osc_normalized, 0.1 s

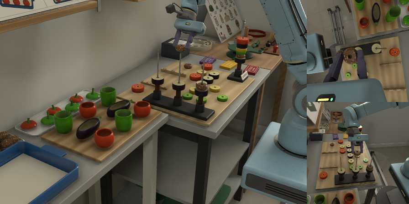R 522 -2 256, 1 61 -79, 100 -3 -1, 36. Camera -20 1098 636, 45 -78 -45, -86 -51 2

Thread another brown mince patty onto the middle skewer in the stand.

[-0.003, 0.000, -0.050, 0.000, 0.000, 0.000, 0.13]
